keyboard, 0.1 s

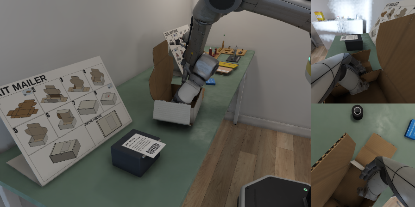R 134 403 1026, -34 55 -77, 19 84 51, 26, tips 15 29 134, 24 68 135, 7 74 137, -11 71 131. L 59 448 840, -43 85 31, 39 -14 91, 19, tips 16 -34 134, 25 -66 135, 6 -71 135, -12 -69 131. Base. Camera 1282, 0 45 89, 100 0 0

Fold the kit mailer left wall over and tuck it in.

R> z13 index 0 1 0 ring 0 2 1 L> d4 r18 s3 l3 z7 thumb -1 3 0 index 0 -4 0 middle 0 -3 0 ring 0 -4 -1
